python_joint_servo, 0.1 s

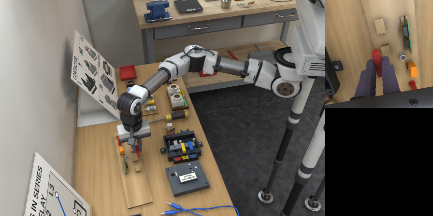R joints 12 98 -90 78 -82 92 -49, 774 277 74, 0 0 -100, 90 43 0, 11. Torso joints 590. Base. Camera 498 966 926, 17 -72 -67, -98 -18 -6
arm.servo_j([0.205, 1.713, -1.568, 1.357, -1.432, 1.603, -0.862])
arm.gripper.move(0.011)
torso.move(0.590)
base.move(0.000, 0.000, 0.000)

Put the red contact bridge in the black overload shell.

arm.servo_j([0.302, 1.754, -1.523, 1.562, -1.387, 1.619, -0.722])
arm.gripper.move(0.000)
